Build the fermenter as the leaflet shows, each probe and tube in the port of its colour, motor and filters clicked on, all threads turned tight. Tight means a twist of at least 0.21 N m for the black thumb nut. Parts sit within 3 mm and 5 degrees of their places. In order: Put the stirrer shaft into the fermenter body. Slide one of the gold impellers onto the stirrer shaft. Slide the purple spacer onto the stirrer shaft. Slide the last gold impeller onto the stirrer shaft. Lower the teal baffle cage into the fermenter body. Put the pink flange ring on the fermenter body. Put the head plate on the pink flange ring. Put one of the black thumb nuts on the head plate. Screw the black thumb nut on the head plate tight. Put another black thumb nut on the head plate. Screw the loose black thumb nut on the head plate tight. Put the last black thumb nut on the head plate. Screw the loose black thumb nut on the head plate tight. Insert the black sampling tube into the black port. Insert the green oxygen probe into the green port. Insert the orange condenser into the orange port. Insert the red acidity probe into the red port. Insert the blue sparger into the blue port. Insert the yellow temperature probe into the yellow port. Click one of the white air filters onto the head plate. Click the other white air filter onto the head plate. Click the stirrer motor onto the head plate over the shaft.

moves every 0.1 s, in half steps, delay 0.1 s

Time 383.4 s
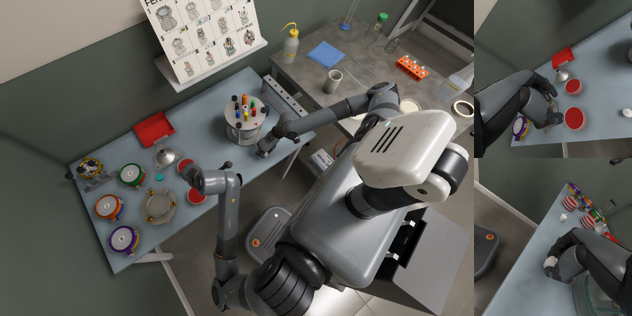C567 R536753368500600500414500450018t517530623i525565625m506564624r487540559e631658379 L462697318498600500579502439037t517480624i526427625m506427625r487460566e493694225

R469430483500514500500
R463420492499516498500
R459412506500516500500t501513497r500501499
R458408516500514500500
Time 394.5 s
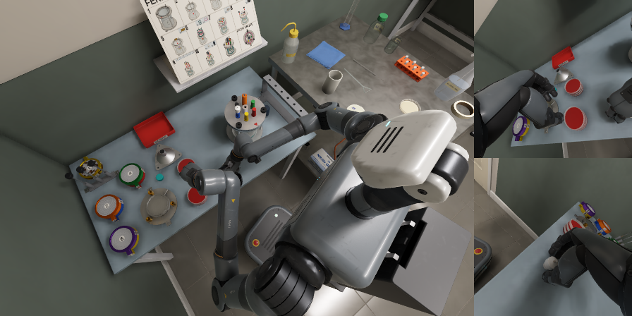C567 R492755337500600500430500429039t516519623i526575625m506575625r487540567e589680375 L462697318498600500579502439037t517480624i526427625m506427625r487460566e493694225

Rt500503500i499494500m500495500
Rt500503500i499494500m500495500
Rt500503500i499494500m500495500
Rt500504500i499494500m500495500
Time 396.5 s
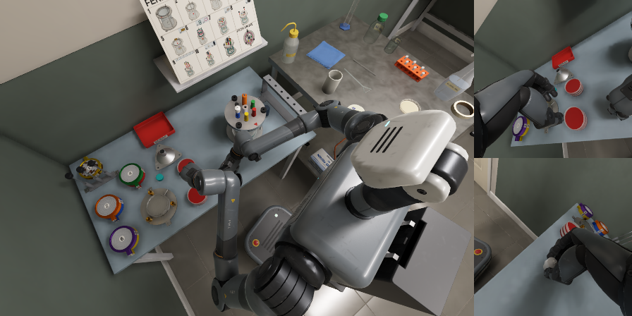C567 R492749338500600500430500429018t516526624i525561625m506560624r487541559e591678377 L461697318498600500579502439037t517480624i526427625m506427625r487460566e493694225

R507404531500514500500t503520495i499488496m500493497r500501499e524464528
R508406537500516500500t503521494i499487495m500492497e527464526
R509410543500516500500r500501499e525460527
R511414549499516498500
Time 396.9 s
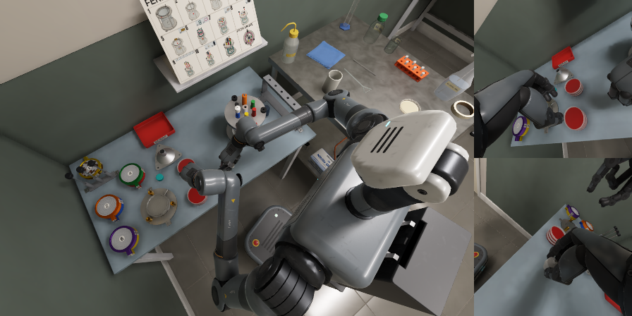C567 R493728345500600500423500436017t516527623i525561625m506560624r487542557e596670383 L462697318498600500579502439037t517480624i526427625m506427625r487460566e493694225

R510416557499516498500
R511420561500516500500
R514426566500516500500
R514428571500516500500
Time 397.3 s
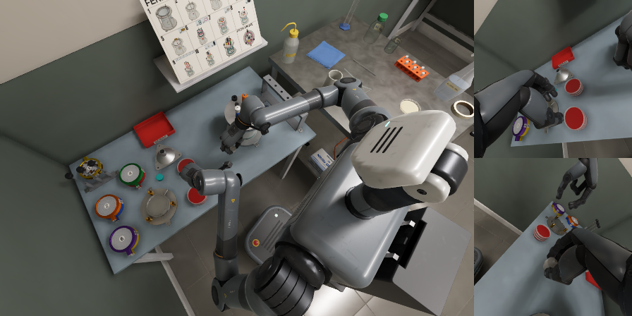C567 R495710357500600500416500446017t516527623i525561625m506560624r486543556e602660388 L462697318498600500579502439037t517480624i526427625m506427625r487460566e493694225

R515434575500516500500
R517440579499516498500
R518446585499518498500
R517450588500518500500
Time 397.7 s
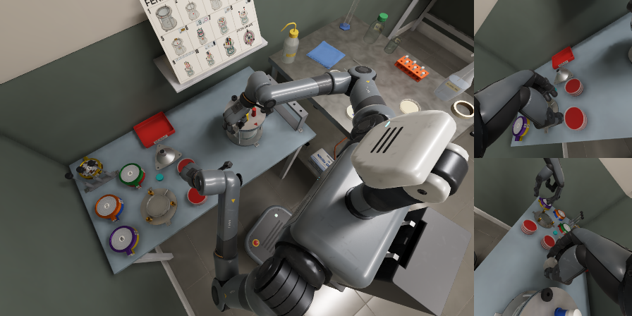C567 R499695373500600500410500457017t516527623i525561625m506560624r486543556e609650391 L462697318498600500579502439037t517480624i526427625m506427625r487460566e493694225

R518456589500518500500
R519464591500518500500
R520474595500518500500
R520482595500518500500
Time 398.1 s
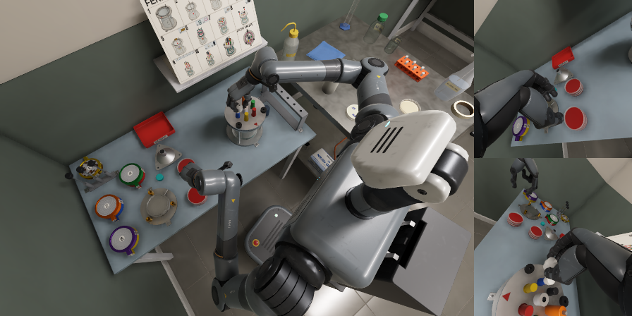C567 R503685393500600500405500470017t516527623i525561625m506560624r486543556e614643392 L462697318498600500579502439037t517480624i526427625m506427625r487460566e493694225

R520496595502520499500
R520512588502522499500
R515528561500518500500
R510536532500512500500
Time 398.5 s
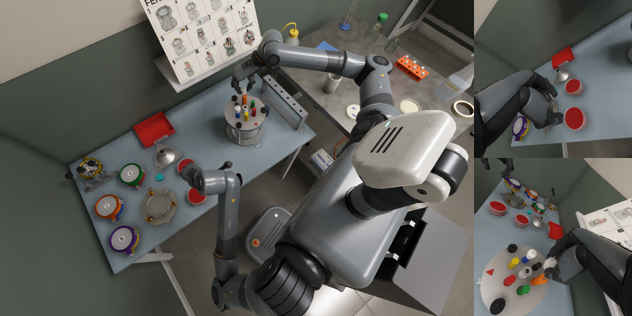C567 R507684411500600500401500483017t516527623i525561625m506560624r486543556e615641392 L462697318498600500579502439037t517480624i526427625m506427625r487460566e493694225

R503524510502506499500
R500508500
hold
hold
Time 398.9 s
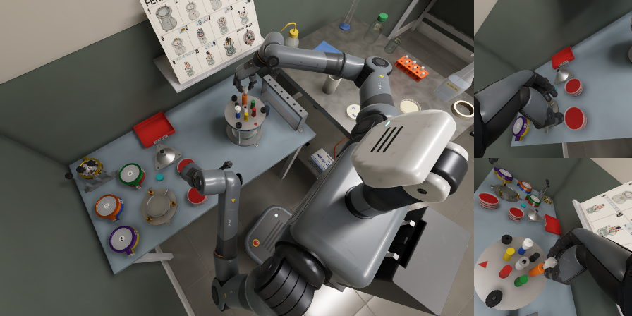C567 R509689418500600500400500491017t516527623i525561625m506560624r486543556e616643391 L462697318498600500579502439037t517480624i526427625m506427625r487460566e493694225

hold
Rt504520494i499486495m500493497
hold
hold
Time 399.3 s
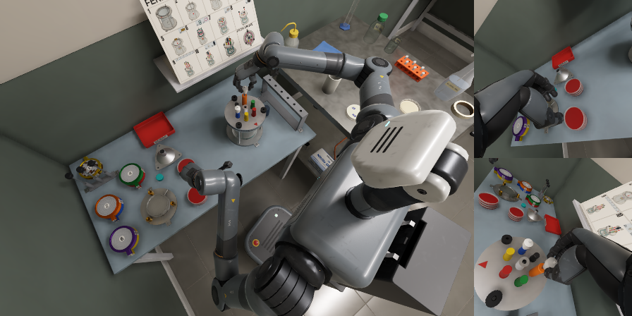C567 R509689418500600500400500491017t516527623i525561625m506560624r486543556e615643391 L462697318498600500579502439037t517480624i526427625m506427625r487460566e493694225

R500506500498500504500
R498516501494502506500
R498520501e503502498
R500516500
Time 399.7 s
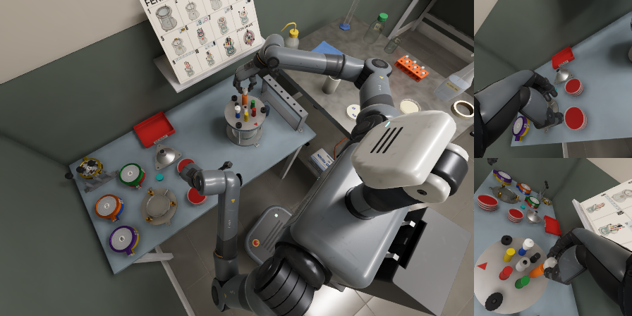C567 R508692418498600498400498492017t516527623i525561625m506560624r486543556e616644391 L462697318498600500579502439037t517480624i526427625m506427625r487460566e493694225

R500508500
hold
hold
hold
R500508500t504532488i498480492m500488495r500500501
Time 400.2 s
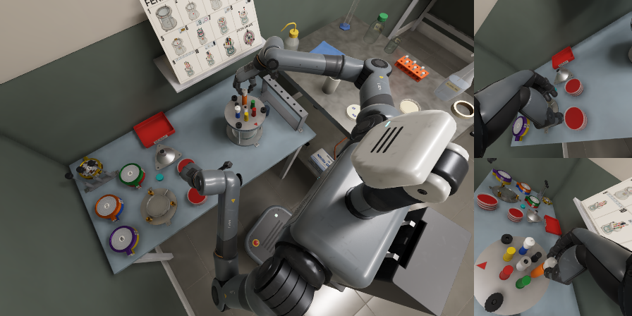C567 R508693418498600498400498492017t516527623i525561625m506560624r486543556e616644391 L462697318498600500579502439037t517480624i526427625m506427625r487460566e493694225

R500516500t507546477i498472487m500481490
R500520500t507546476i498472486
R502528499t508547476i498471486m500480490
R500536500r500500499
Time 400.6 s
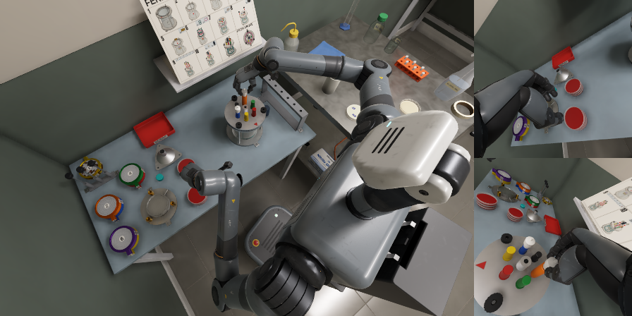C567 R508694418497600498400497492016t515528623i525561625m506560624r486543557e616644391 L462696318498600500579502439037t517480624i526427625m506427625r487460566e493694225

R501542502t508546476i498473488m500478488
R501542502496498498500
R501540502
R501526502
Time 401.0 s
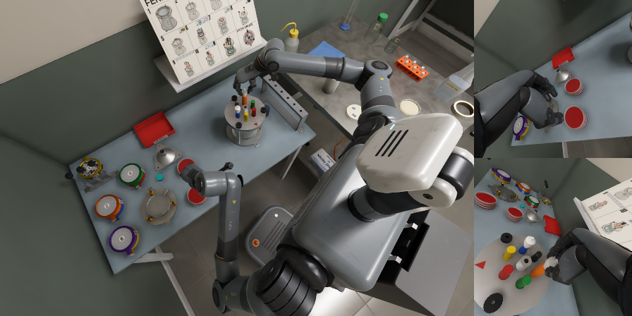C567 R508695418496600499400496491015t515528623i525561625m506560624r486543556e616645390 L462696317498600501579502439037t517480624i526427625m506427625r487460566e493694225

R501512502
R501498502
R500486500
R500484500
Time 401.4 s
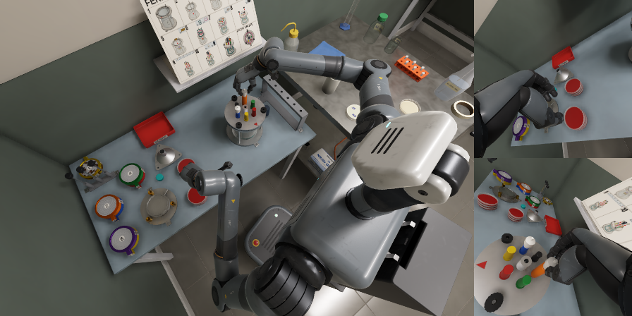C567 R508694418497600498400497491016t515528623i525561625m506560624r486543556e616644391 L462697318498600500579502439037t517480624i526427625m506427625r487460566e493694225

hold
hold
R500498500
R500500500
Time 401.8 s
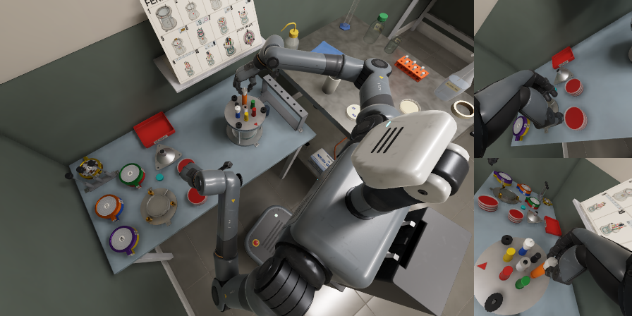C567 R508692418497600497400497491016t515528623i525561625m506560625r486543556e616644391 L462696318498600500579502439037t517480624i526427625m506427625r487460566e493694225

hold
hold
hold
R500508500
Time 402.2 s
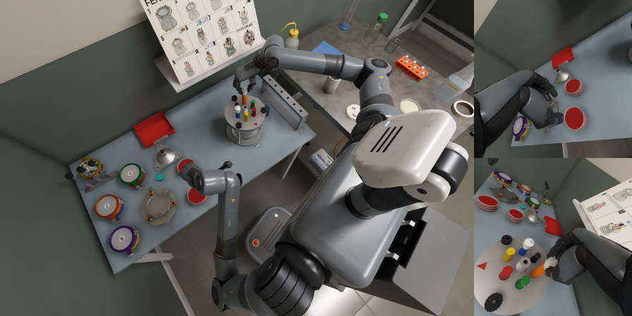C567 R508692418497600497400497491016t515528623i525561625m506560625r486543556e616644391 L462697318498600500579502439037t517480624i526427625m506427625r487460566e493694225

R500514500
R500512500
hold
hold
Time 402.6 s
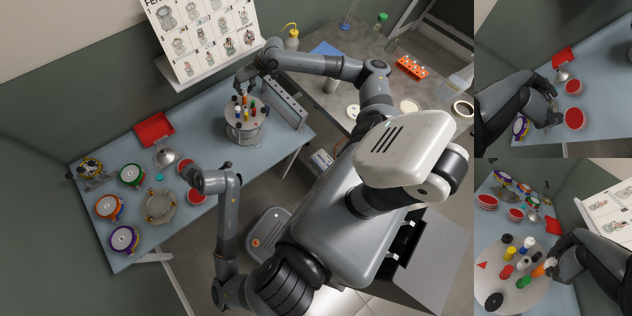C567 R508694418497600497400497491016t515528623i525561625m506560625r486543556e616644391 L462697318498600500579502439037t517480624i526427625m506427625r487460566e493694225

Rt506536485i498479492m500483491
Rt502513497i499493498m500494498
Rt500499500i500501500m500501500
Rt500499500i500501500m500501500
Rt500499500i500502500m500502500
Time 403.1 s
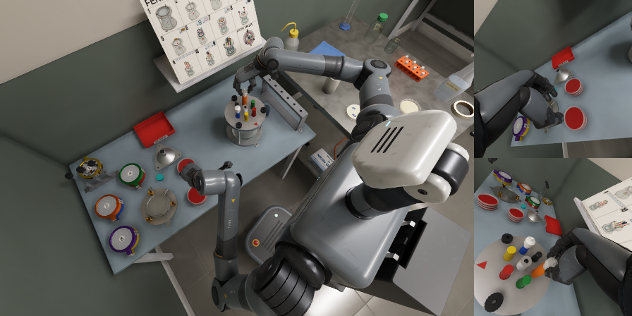C567 R508694418497600497400497491018t515527624i525562626m506561625r486543556e616644391 L462697318498600500579502439037t517480624i526427625m506427625r487460566e493694225

Rt500499500i500502500m500502500
Rt500496499i501507499m500506499r500499502
Rt502492499i501512498m500511499r500499505
Rt502494500i501509499r500497506
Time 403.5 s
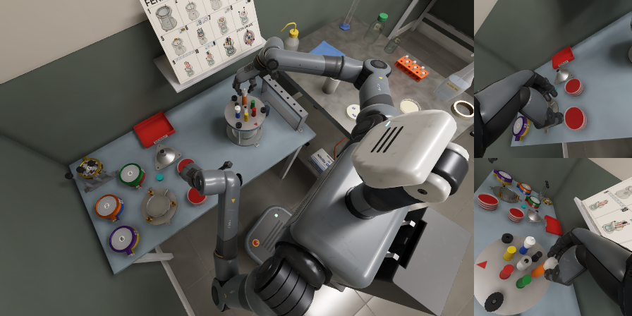C567 R508694418498600497400497491026t514523623i525566625m506565624r487542557e616644391 L462697318498600500579502439037t517480624i526427625m506427625r487460566e493694225

Rt502499500i500504500m500505500r500498506
Rt501502501r500499505
Rr500500504
Ri500499500
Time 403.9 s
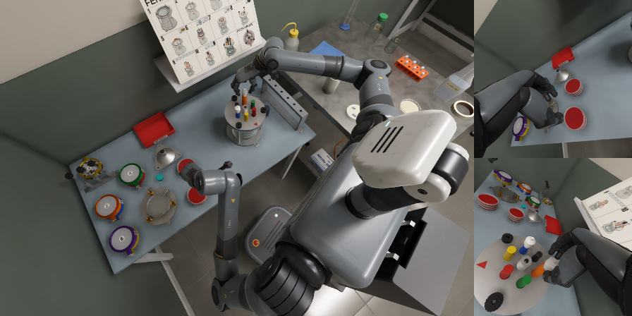C567 R508694418498600497400497491036t517520623i526573625m506572624r487540564e616644391 L462697318498600500579502439037t517480624i526427625m506427625r487460566e493694225

Rr500500502
hold
R500496500t500497500i500503500m500503501
R500474500t500492500i501508500m500508501
R502450499t500489500i501511500m500511500
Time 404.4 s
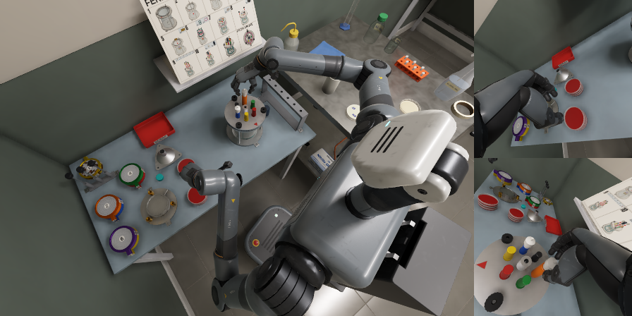C567 R508693418498600497400497491037t517520624i526574625m506574625r487540567e616644391 L462697318498600500579502439037t517480624i526427625m506427625r487460566e493694225

R507442500500504500500
R514444503500506500500
R531452505500510500500m500502500
R546466510502516499500t500499500
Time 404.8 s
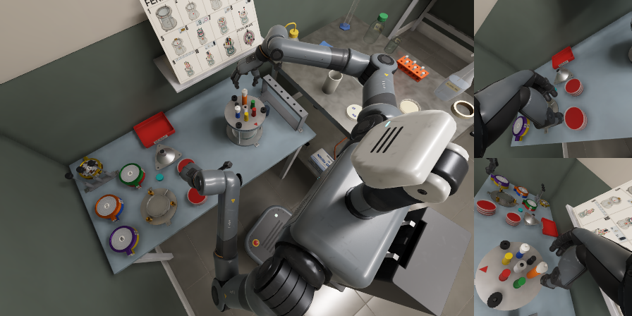C567 R510681418497600498400497494056t517511624i527583625m506583624r487540567e618639391 L461697318498600500579502439037t517480624i526427625m506427625r487460566e493694225

R558504512502522499500
R565542512500524500500e555454474
R567566514499522498500e547452474
R564576518501522497500e535460477
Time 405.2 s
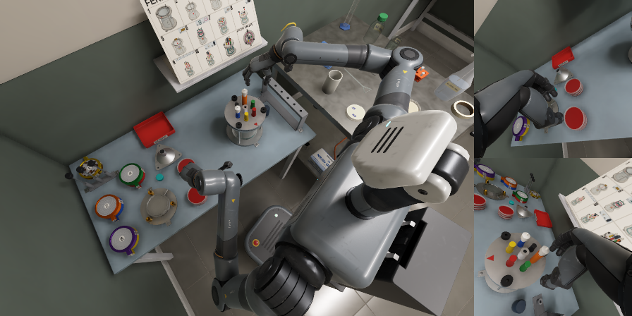C567 R522683421497600499400498509057t517510624i527583625m506584625r487540567e629630387 L462697318498600500579502439037t517480624i526427625m506427625r487460566e493694225

R562580521501524497500e530476480 Le500500500
R560580522500524500500
R554582524500522500500
R545590524501522497500
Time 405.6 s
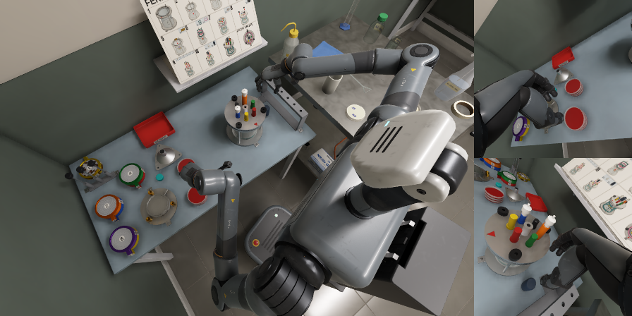C567 R537702426498600499404499528057t517510624i527583625m506584625r487540567e636623382 L461697318498600500579502439037t517480624i526427625m506427625r487460566e493694225

R526596524501522497500
R507598519502522499500
R494596513502520499500
R485590509502518499500
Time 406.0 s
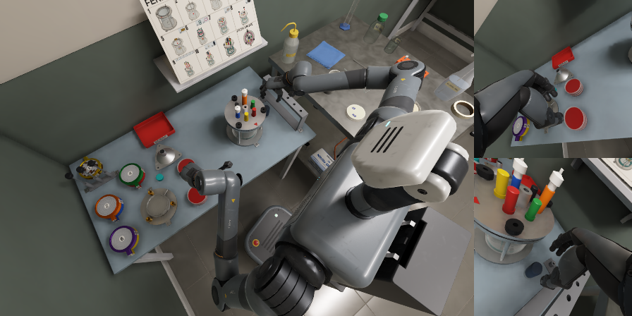C567 R542723430500600499410500544057t517510624i527583625m506584625r487540567e637637381 L462697318498600500579502439037t517480624i526427625m506427625r487460566e493694225

R481572504
R482550501
R488524500
hold
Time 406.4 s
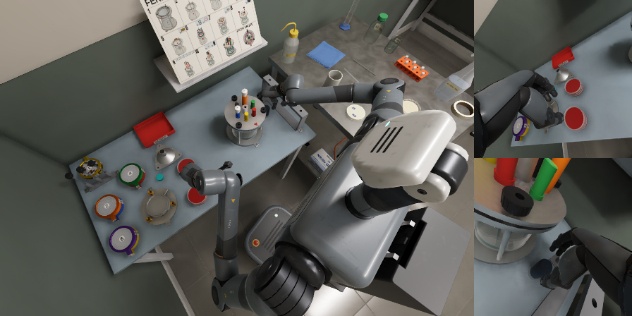C567 R538737431500600500413500549057t517510624i527583625m506584625r487540567e633654380 L462697318498600500579502439037t517480624i526427625m506427625r487460566e493694225

hold
hold
hold
hold
R504516502
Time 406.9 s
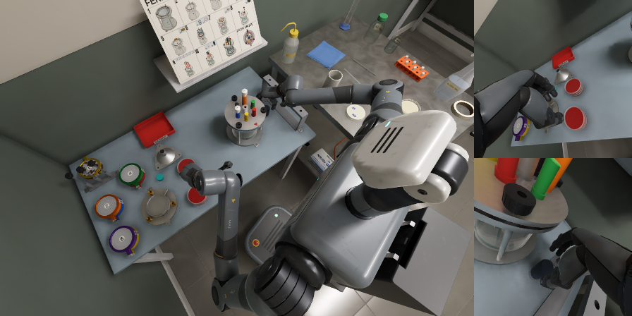C567 R538737431500600500413500549057t517510624i527583625m506584625r487540567e632655379 L462697318498600500579502439037t517480624i526427625m506427625r487460566e493694225

R507534503
R504542502
R501538502500502500500
R500524500
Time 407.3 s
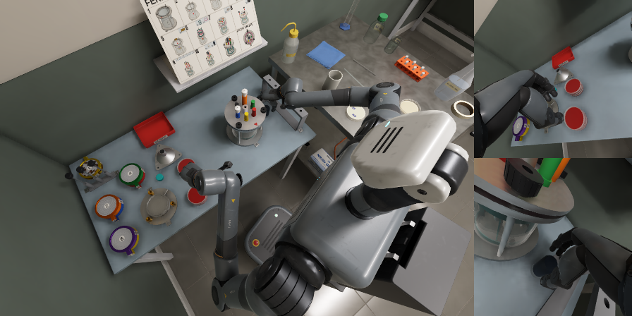C567 R539742431500600500413500549057t517510624i527583625m506584625r487540567e631659379 L462697318498600500579502439037t517480624i526427625m506427625r487460566e493694225

R499508498
hold
Rt500502500i500497500m500497500
Rt500505500i500495500m500495500
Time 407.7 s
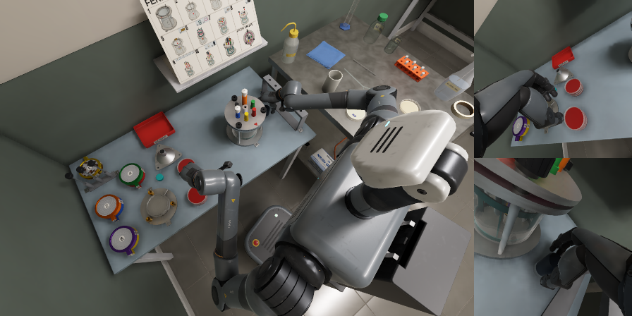C567 R539747431500600500413500549057t517510624i527583625m506584625r487540567e630661378 L462697318498600500579502439037t517480624i526427625m506427625r487460566e493694225

Rm500495500
Rt500504500i500495500m500495500
Rt500504500i500495500m500495500
Rt500504500i500495500m500495500
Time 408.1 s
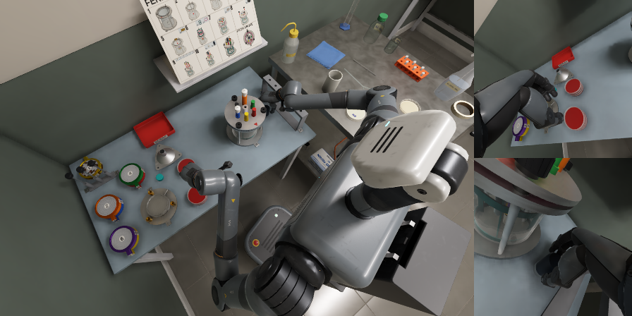C567 R539747431500600500413500549048t517514624i526579625m506579625r487540567e630661378 L462697318498600500579502439037t517480624i526427625m506427625r487460566e493694225

Rt500504500i500495500m500495500
Rt500504500i500495500m500495500
Rt500505500i500495500m500495500
Rt500505500i500495500m500495500
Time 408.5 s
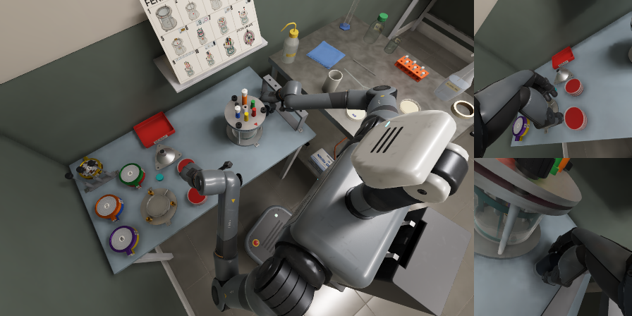C567 R539746431500600500413500549038t517518624i526573625m506573625r487540567e630661378 L462697318498600500579502439037t517480624i526427625m506427625r487460566e493694225

Rt500501500i500499500m500499500
Rt501510498i500495499m500496498r500500499
Rt502520495i499491498m500491497r500500497
Rt503527492i499487496m500488495
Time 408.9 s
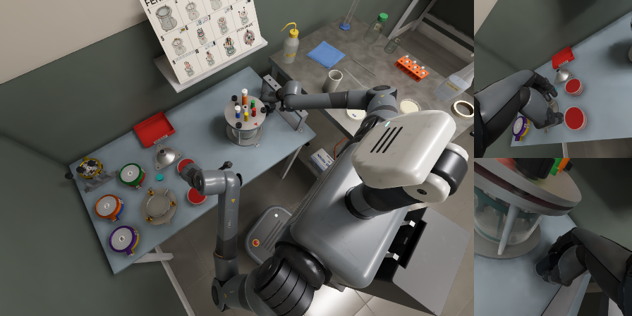C567 R539746431500600500413500549033t517521624i526571625m506571625r487540566e630661378 L462697318498600500579502439037t517480624i526427625m506427625r487460566e493694225

Rt502525493m500488496r500500497
Rt502526492i499485496m500486495r500500497
Rr500500497
Rr500500497
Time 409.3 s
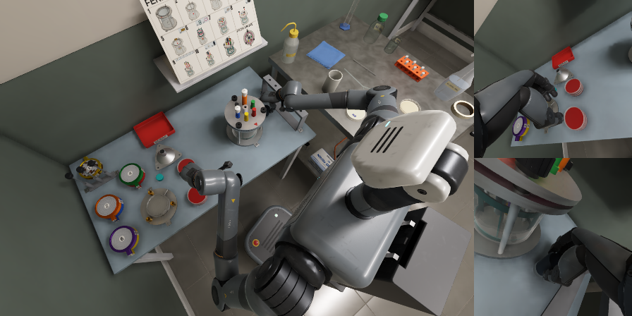C567 R539747431500600500413500549031t517522623i526570624m506570624r487540562e630661378 L462697318498600500579502439037t517480624i526427625m506427625r487460566e493694225

hold
Rm500487496r500500497
hold
R500498500
R498498501r500501499
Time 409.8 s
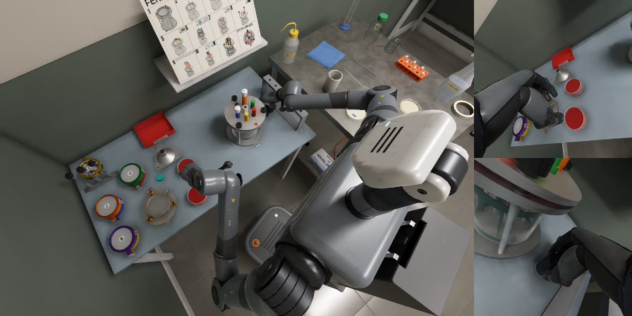C567 R539747431500600500413500549031t517522623i526570624m506570624r487540559e630661378 L462697318498600500579502439037t517480624i526427625m506427625r487460566e493694225

hold
R500498500
Rr500501499
hold
R502484499500498500500
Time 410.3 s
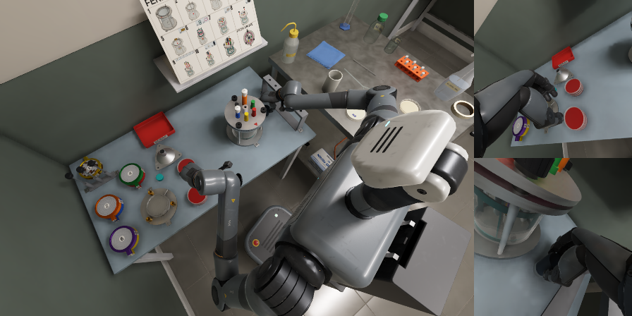C567 R539747431500600500413500549031t517522623i526570624m506570624r487541557e630661378 L462697318498600500579502439037t517480624i526427625m506427625r487460566e493694225

R504458500r500501499
R506430499500494500500
R512410493500490500500
R514398492500488500500
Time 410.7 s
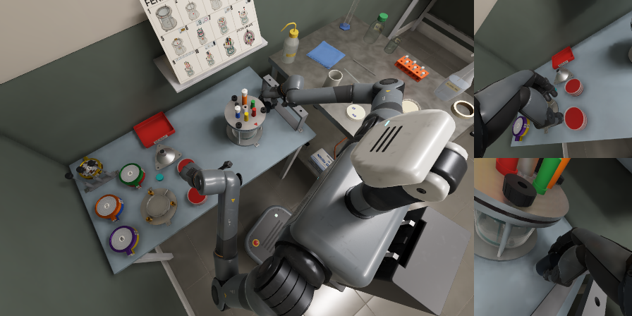C567 R540736431500600500411500546031t517522623i526570624m506570625r486542556e632655379 L462697318498600500579502439037t517480624i526427625m506427625r487460566e493694225

R512396488500488500500
R506394487500486500500
R501394483500486500500
R495398475499486498500
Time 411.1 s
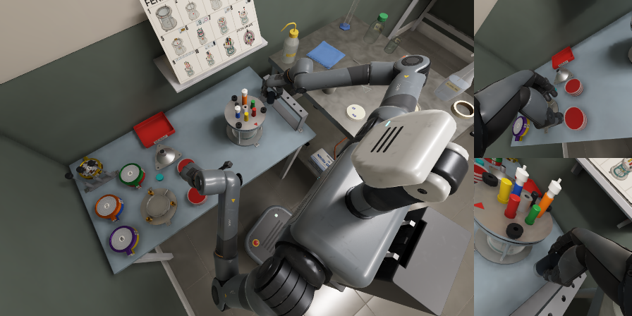C567 R542713429500600501407500538031t517522623i526570624m506570625r486542556e637633381 L462697318498600500579502439037t517480624i526427625m506427625r487460566e493694225

R485402467499486498500
R475406462498486501500
R465412453498486501500
R453422449500484500500
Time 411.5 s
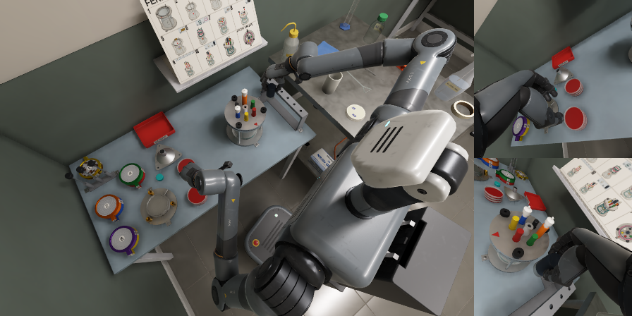C567 R539695423500600500404500529031t516522623i526570624m506570625r486542556e635611380 L462697318498600500579502439037t517480624i526427625m506427625r487460566e493694225

R442434446499484498500
R433452447499488498500e500586528
R424470450498494501500e477612539
R420496464
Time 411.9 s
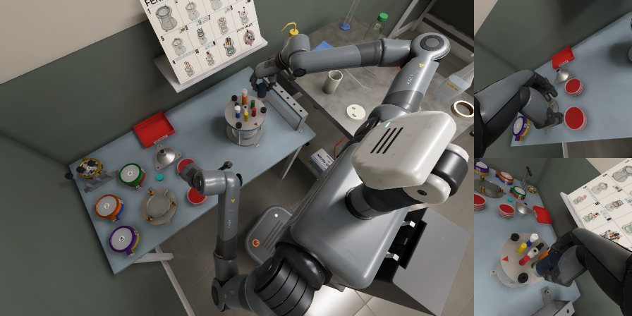C567 R525681410501600500402501518031t516522623i526570624m506570625r486542556e634615382 L462697318498600500579502439037t517480624i526427625m506427625r487460566e493694225

R423524481501498502500
R439540492
R466540502
R489528504
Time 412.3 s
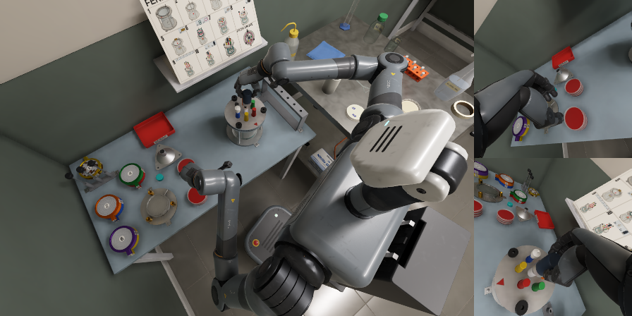C567 R510686406500600500401500517031t516522623i526570624m506570625r486542556e624637389 L461697318498600500579502439037t517480624i526427625m506427625r487460566e493694225

R499512503
hold
hold
R499496498
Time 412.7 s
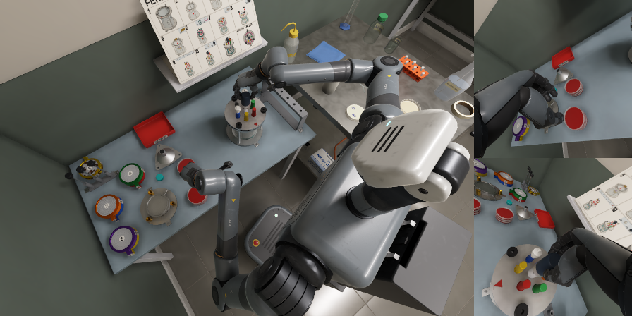C567 R510689407500600500401500517031t516522623i526570624m506570625r486542556e622640389 L462697318498600500579502439037t517480624i526427625m506427625r487460566e493694225

hold
hold
hold
hold
R502506499501500502500
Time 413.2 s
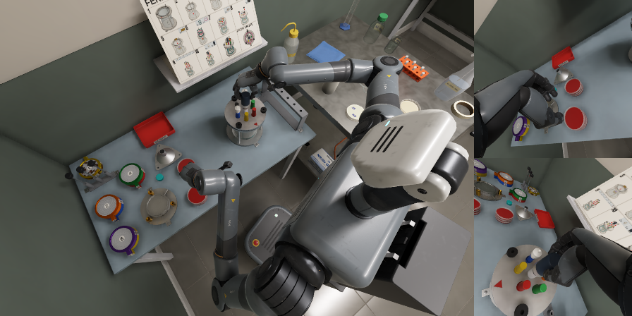C567 R509689407500600500401500517031t516522623i526570624m506570625r486542556e622640389 L462697318498600500579502439037t517480624i526427625m506427625r487460566e493694225

R503516498
R502520496503500501500
R501520497504500502500
R502518499
